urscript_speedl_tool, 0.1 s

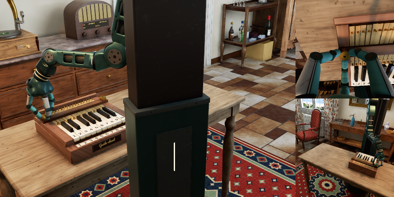R -425 565 1163, 1 100 0, 100 -1 9, 25, tips 0 -21 152, 18 10 153, -18 10 152. Base. Camera 680, -1 40 92, 100 3 0

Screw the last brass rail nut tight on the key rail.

speedl(in_tool([0.001, -0.004, -0.009, 0.00, 0.01, -1.97]), a=5)
rq_move(208)
set_thumb([0.000, -0.009, -0.003])
set_index([0.000, 0.000, 0.000])
set_middle([-0.015, 0.008, 0.003])
set_base([0.000, 0.000, 0.00])
